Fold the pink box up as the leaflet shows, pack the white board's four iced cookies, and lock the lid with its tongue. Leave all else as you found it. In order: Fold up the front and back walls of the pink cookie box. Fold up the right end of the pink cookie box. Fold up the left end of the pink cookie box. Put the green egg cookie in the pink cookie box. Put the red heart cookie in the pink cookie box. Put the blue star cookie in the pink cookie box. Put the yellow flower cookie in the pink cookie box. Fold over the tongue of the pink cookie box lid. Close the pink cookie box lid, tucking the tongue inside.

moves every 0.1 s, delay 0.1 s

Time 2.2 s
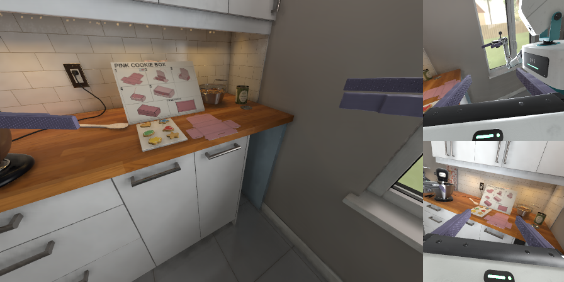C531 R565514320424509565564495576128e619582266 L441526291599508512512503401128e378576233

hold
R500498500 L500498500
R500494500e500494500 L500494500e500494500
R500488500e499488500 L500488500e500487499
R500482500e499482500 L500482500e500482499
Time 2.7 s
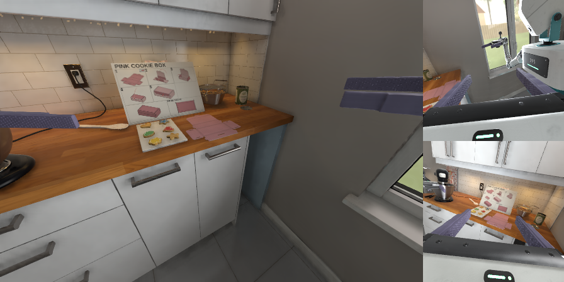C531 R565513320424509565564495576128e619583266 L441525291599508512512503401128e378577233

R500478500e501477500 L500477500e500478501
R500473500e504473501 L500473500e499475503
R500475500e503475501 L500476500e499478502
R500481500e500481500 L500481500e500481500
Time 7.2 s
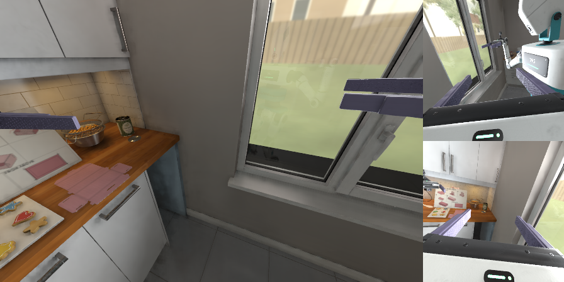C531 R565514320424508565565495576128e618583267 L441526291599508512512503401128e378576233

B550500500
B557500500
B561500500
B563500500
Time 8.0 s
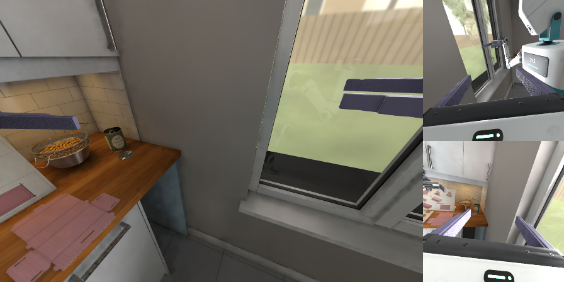C531 R565514320424509565564495576128e618582269 L441526291599508512512503401128e378576235

B538500501
B527500500
B516500500
B505500501
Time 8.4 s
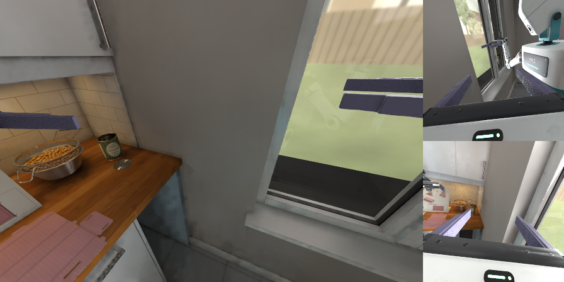C531 R565514320424509565564495576128e618582266 L441526291599508512512503401128e378576233

B500500508
B499500519
B500500530
R498500502 L499501500 B500500540
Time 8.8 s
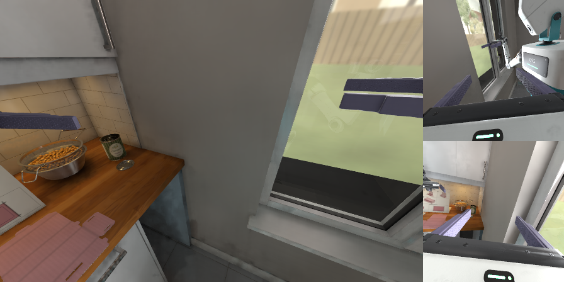C531 R565514320424509565564495576128e618582267 L441526291599508512512503401128e378576233

L499500499 B501500549
B501500558
B500500565
R499500500 B500500570
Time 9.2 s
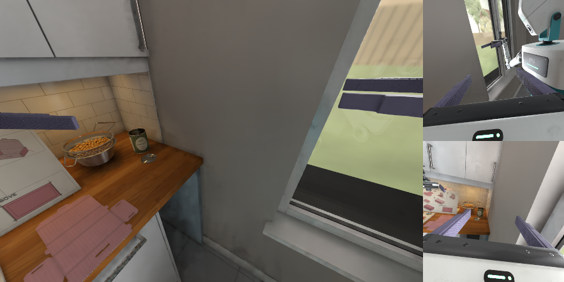C531 R565514320424509565564495576128e618582266 L441526291599508512512503401128e378576232

B500500574
L500500500500499500500 B500500577
B500500578
B500500577
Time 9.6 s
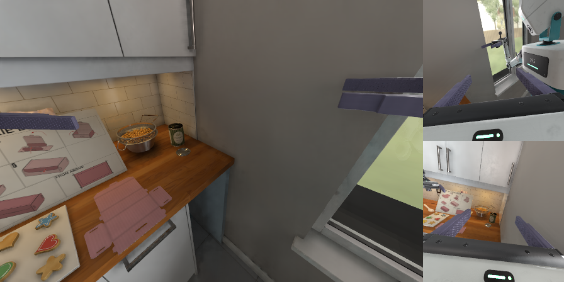C531 R565514320424509565564495576128e617582270 L441526291599508513513503401128e378576228

B500500574
B500500570
B500500565
B500500558
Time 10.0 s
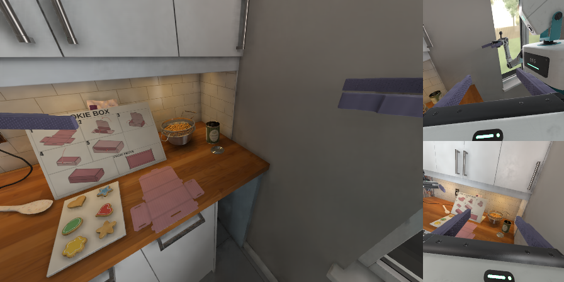C531 R565514320424509565564495576128e617582269 L441526291599508513513503401128e378576229

L500500500500501500500 B500500550
B500500541
R501500500 L501500500 B500500531
B500500520
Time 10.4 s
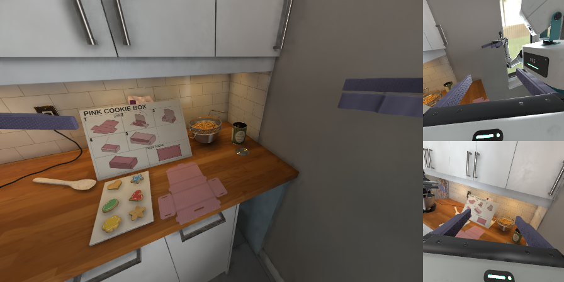C531 R565514320424509565564495576128e619582266 L441526291599508513512503401128e378576232

B500500509
R502500499 L501500501
hold
hold
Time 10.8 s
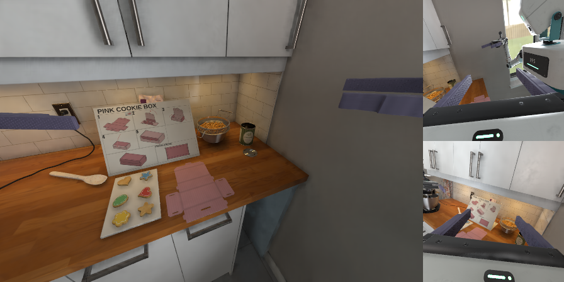C531 R565514320424509565564495576128e619582266 L441526291599508512512503401128e378576232

hold
R495506503500500500478 L500503501499499503500
R490515506500499499500 L502506503498498506500
R484525510500498498500 L504512506497497511500
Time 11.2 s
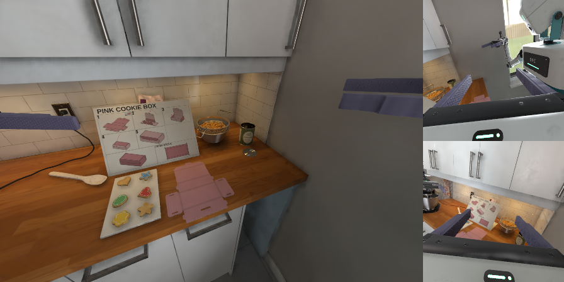C531 R565515320424509565565495576128e618583266 L441526292599509513513503401128e378575232

R479533513499497497500 L505520509496496515500
R474539515498495494500 L508528513495495517500
R471544516498494491500 L510536517495495518500
R470546517498492489500 L512539519495495517500
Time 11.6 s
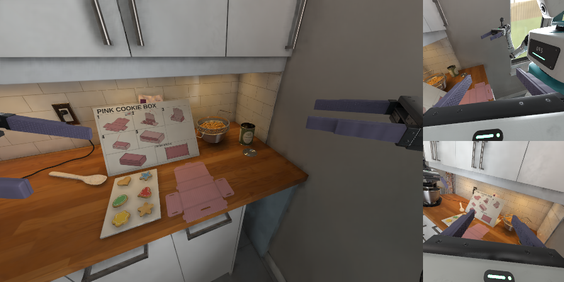C531 R556528326422514561560493580106e612591264 L444535296594530517518500402128e376570234

R470547517498489487500 L513539519496495515500
R471548516497488484500 L513538519496496514500
R471548515496487482500e505486515 L512538519496496513500
R472548515496485481500 L512538518497496512500
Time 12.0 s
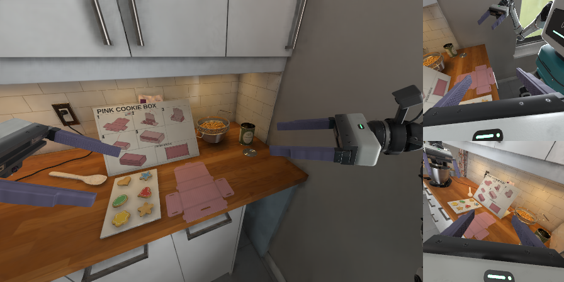C531 R540552334418535545542484589106e612590267 L450554305581555520525498403128e377567240

R473548514496483479500 L512538518497496512500
R476546513496483478500e494476536 L512537518497497511500
R479543513496484478500e483480540 L512537519497497510500
R481540512496484478500e474482541 L512537519497497510500
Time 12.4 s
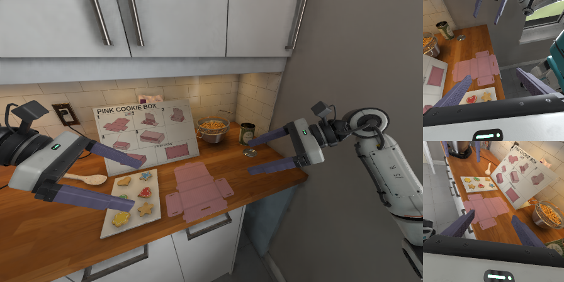C531 R530570339423559524516481597106e611583277 L455569312571568521530498405128e380568244

R482537511496483478500 L512537518498497510500
R484535510496483478500e468479537 L513536518498497510500
R485533509496484479500e472472533 L512535518498497509500
R489528509497486482500e475472527 L510531516498497507500
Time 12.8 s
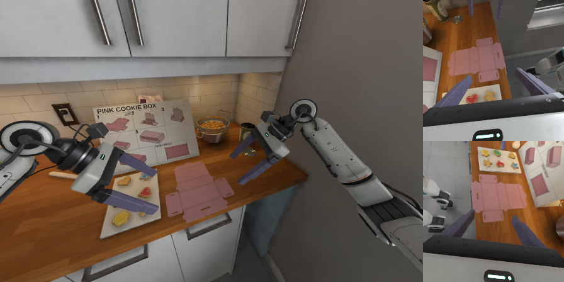C531 R521587344443582501484488598106e598574295 L461585320559579520534499406128e386570252

R492521508498489485500e477477520 L508525512499498506500
R494515505499492489500e481484514 L506518508499499505500
R496510503500494492500e487489509 L505512506499499503500
R498505501500497496500 L503506503
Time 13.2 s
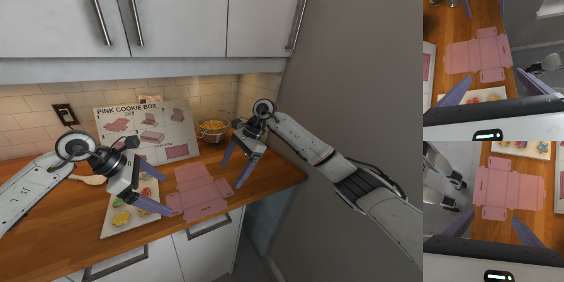C531 R517598347465593488465499594106e588565304 L464597326550584519537500407128e392572257

hold
hold
hold
hold
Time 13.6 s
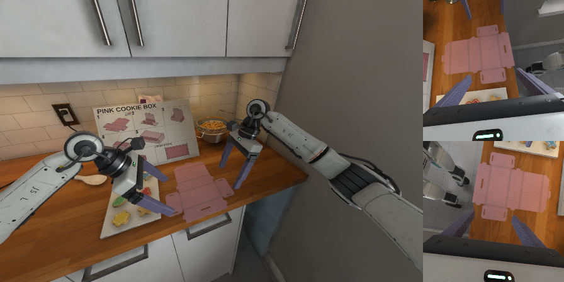C531 R517599347468594487462500593106e586563305 L465598327549585519537500407128e392572258

R498510501503500494500e497495503 L501506502502500495500
R496519502505500488500e492492505 L502511504505500490500
R494522501506500486500e487495506 L501513504505500488500
R496522501506500486500 L502513503505500487500
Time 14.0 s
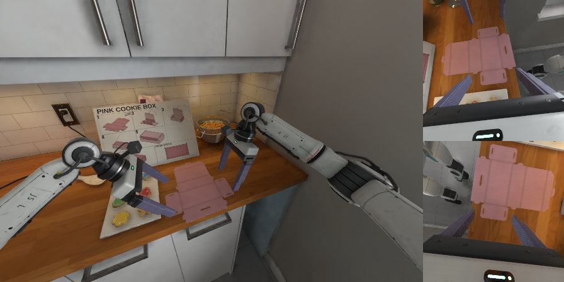C531 R516604348480598492462500593106e583561307 L466601328557579523537500407128e391578252

R499521501506501486500 L503514503505500487500
R500517500505501487500e487496504 L503514502505500488500
R499512500503500492500e493493503 L502514501505500488500
R500508500e498495502 L502512501505500489500
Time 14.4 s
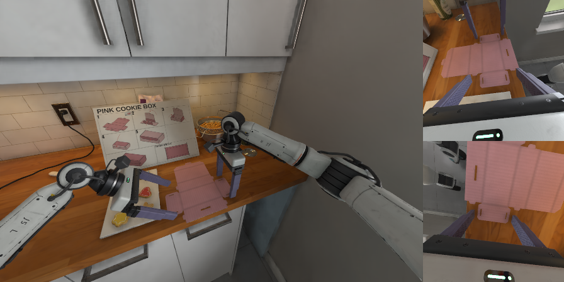C531 R515612348498600499463500593106e578561308 L467607329569567527537500407128e390584245

L501508501503500493500
R501502500
hold
R500502500500500500483
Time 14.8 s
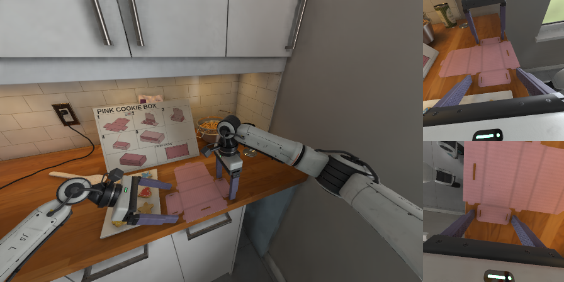C531 R515614348500600500463500593106e578559309 L467610329576557530537500407128e391589240

L501500500
hold
hold
hold
hold
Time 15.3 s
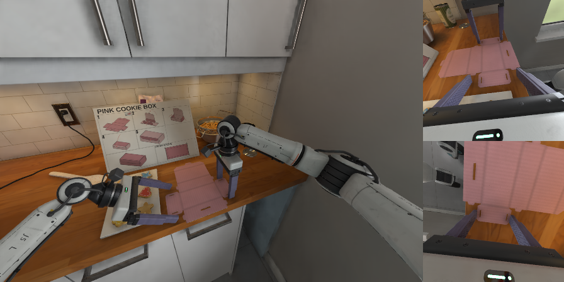C531 R515614348500600500463500593093e578559309 L467610329576557530537500407128e391589240

hold
R500502500500500500494
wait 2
R500496500498500505500
R500490500496500509500
R501484500496500511500
R500481500496500511500
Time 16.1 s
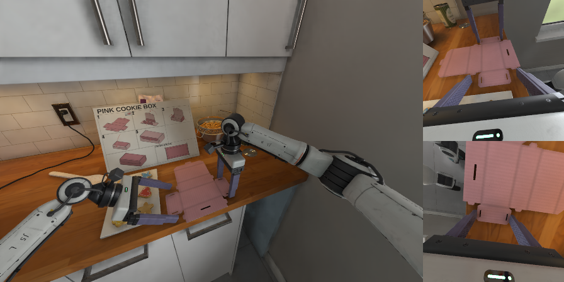C531 R515612348493600497463500593093e580559308 L467610329576557530537500407128e391588240

R500481500495500511500
R500484500495500510500
R500491500
R500497500500500502500
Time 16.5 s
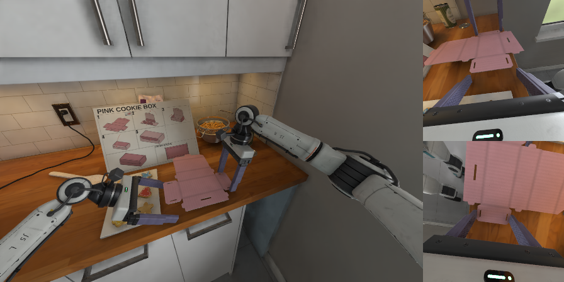C531 R515604348477597491463500593093e585559307 L467610329576557530537500407128e391589240

hold
hold
L508500503
R500501500500500499500 L517501507
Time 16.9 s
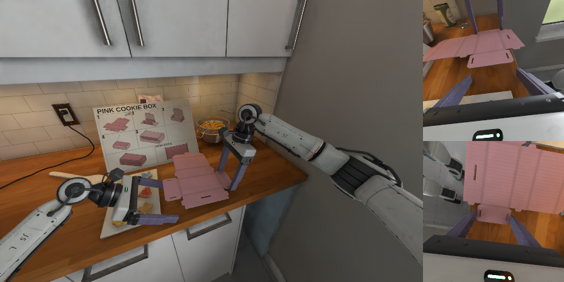C531 R515603348476597491463499593093e586559307 L467610329576557530537500407128e391589240

R500506500501500495500 L521501508
R500511500503500491500 L519501508
R499517500505500490500 L511501505
R500520500505500490500
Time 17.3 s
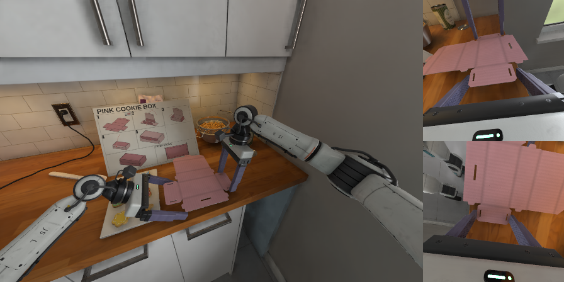C531 R515606348485599494463500593093e582559308 L476611332576557530537500407128e396590245

R500517500504500489500
R500512500504500490513
R500506501503500494500
hold
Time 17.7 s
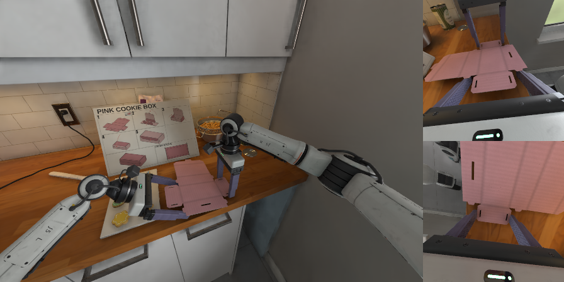C531 R515613348499600500463500593093e578559309 L476611333576557530537500407128e396590245

hold
hold
hold
hold
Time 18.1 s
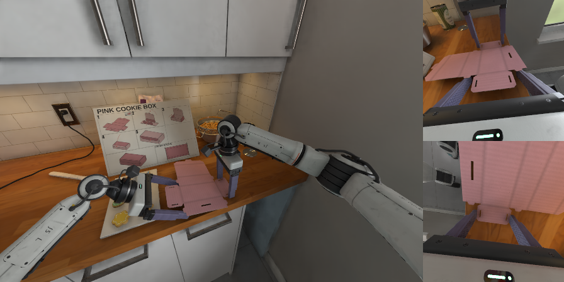C531 R515613348500600500463500593098e578559309 L476611333576557530537500407128e396590245

hold
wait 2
R497491495497500506500
R492482488495500512500
R484480477494500515500
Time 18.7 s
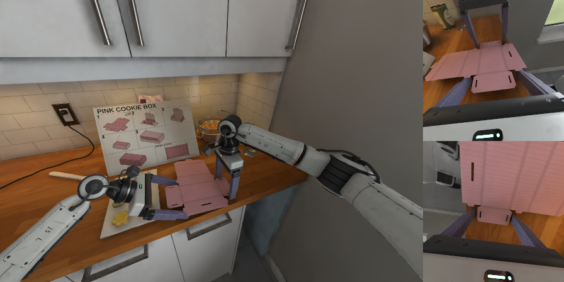C531 R514611346494600497463500593106e581559308 L476611332576557530537500407128e396590245

R476484465494500515500
R472490460494500514500
R472496462494500512500
R475506470496500509500
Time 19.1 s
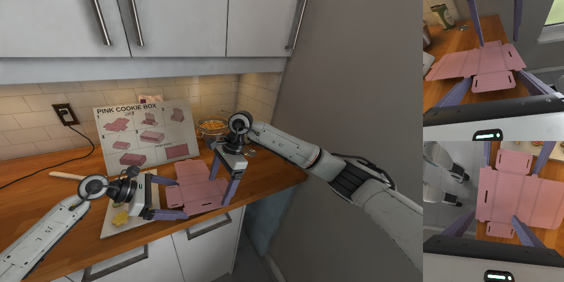C531 R505605334475596491463499593106e585562306 L476611333576557530537500407128e396590245

R480515480497500506500
R488520490
R495519497 L501500500500500500485
R498514498 L506498502
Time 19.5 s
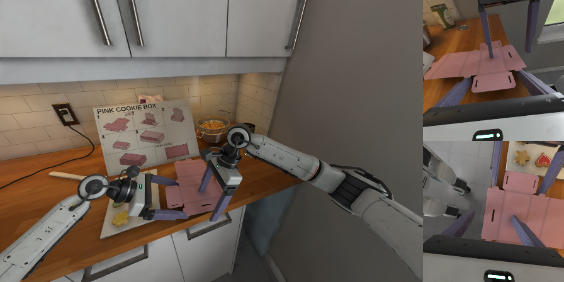C531 R496610325465593487464499593105e586568304 L476611333576558530537500407128e395590245

R499512498 L511498505500500499470
L515498506
L516499505500500500490
L514499505501500500484
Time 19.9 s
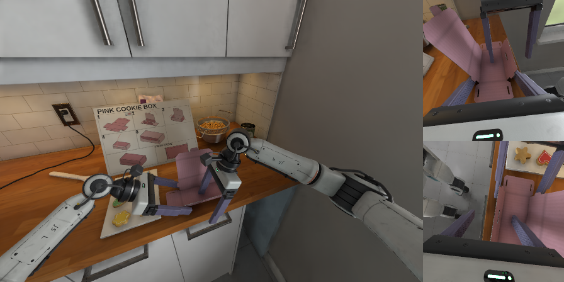C531 R496612325465593488464499593106e586569303 L479611334576557530537500407098e398590248

L512499505
L508500503500500500473
R500503499499499500500
R500503499
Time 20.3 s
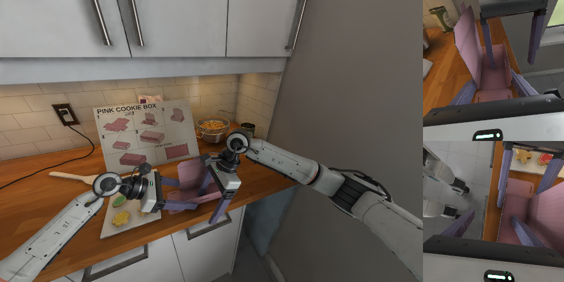C531 R496612324465593487464499593106e586569303 L483610336576557531538501407077e400590249

hold
hold
hold
R510497505498501502500
R521492512497503505500
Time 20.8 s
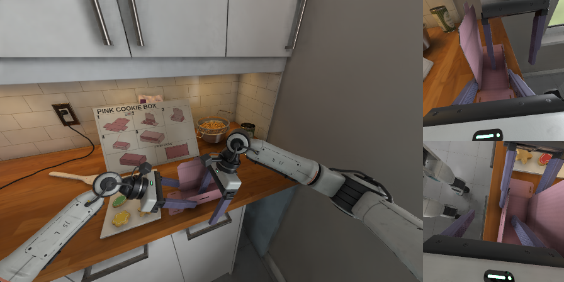C531 R496612324465593488464499593106e586569303 L483610336576557531538501407077e400590249

R534492520497502507500
R541496523497501506500
R540499526497500505500
R532500529498500504500
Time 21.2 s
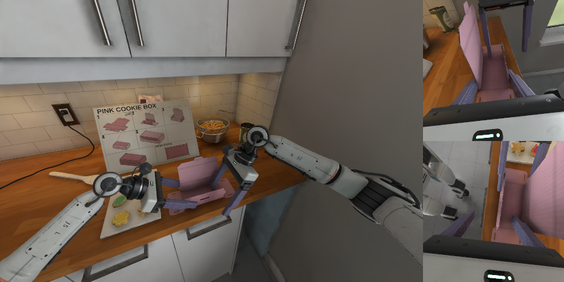C531 R511610333456588485467500594106e599568297 L483610336576557531537500407077e400590249

R515500532499500502500
R499501533
R494506522
R496510509
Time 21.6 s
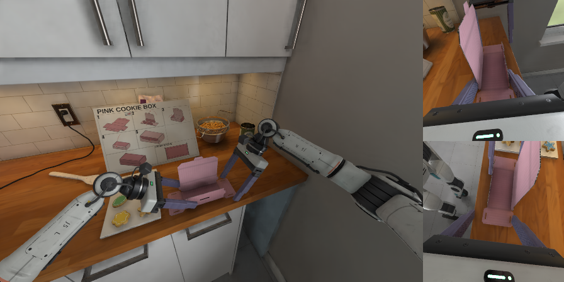C531 R517610346453586482466501594106e594567301 L483610335576557531537500407077e400590249

R498507502
hold
hold
R499501500500500500484
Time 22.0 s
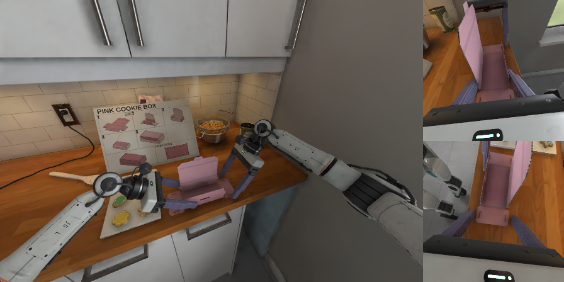C531 R516612348453587483466500594106e593567301 L483610336576557531537500407077e400590249

hold
hold
hold
L500501500500501500497
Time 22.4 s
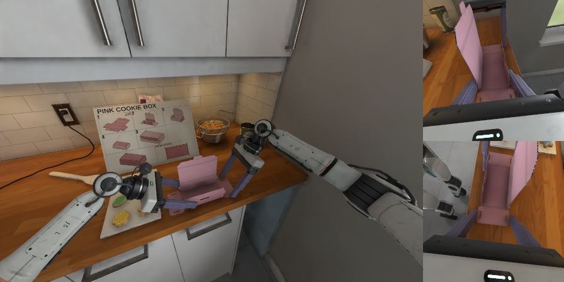C531 R516612348453587483466500594094e593567301 L483610336576557531537500407077e400590249

hold
R499501500500500500495
hold
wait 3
R500496500500499499500
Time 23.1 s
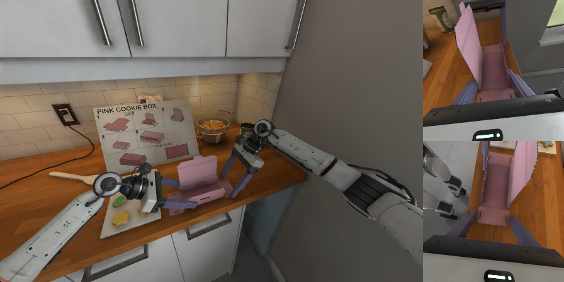C531 R516612348453587483466500594093e593567301 L483611336576557531537500407077e400590249

R499491500501499498500
R496486499502499495500 L500502500
R493484497503499493500
R489485496504499490500
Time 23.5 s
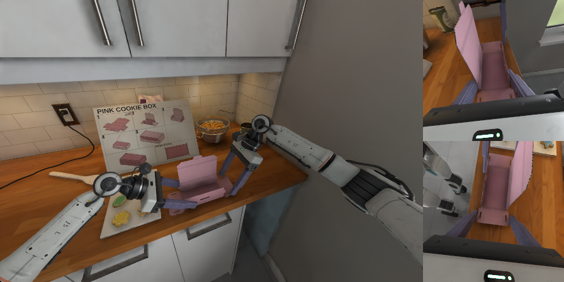C531 R514607347460590486465500594094e591564303 L483610336576557531537501407077e400590249

R486489495504499486500
R485493494505500484500
R486496494506500484500
R488499496506499484500
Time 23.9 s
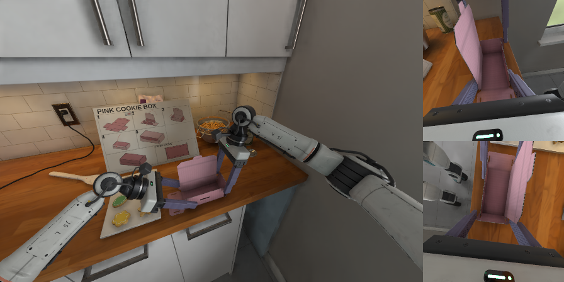C531 R509603345482598493466500594094e580558309 L483611335576557530537501407077e400590249

R490501497506499485500
R494501498504500490500
R498500499
hold
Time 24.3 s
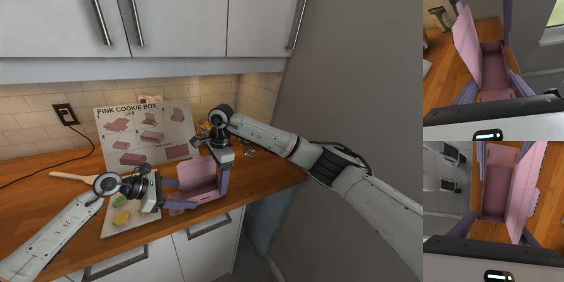C531 R506604344498600499465500594093e573555311 L483611335577557530537500407077e400590249

hold
R499501500500500501513 L501501501499499501529
hold
L501501501500500500500
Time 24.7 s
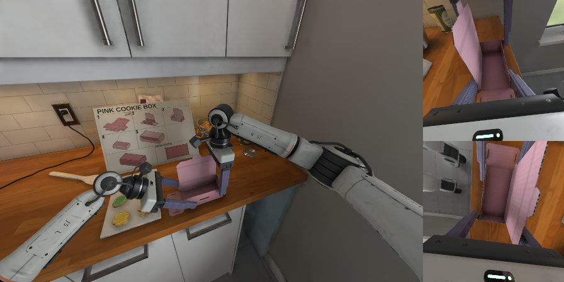C531 R506604344497600499465500594092e572555311 L483611335576558530537500407077e400590250

hold
R501500500
hold
R501502501497500506500 L496498498499500504500
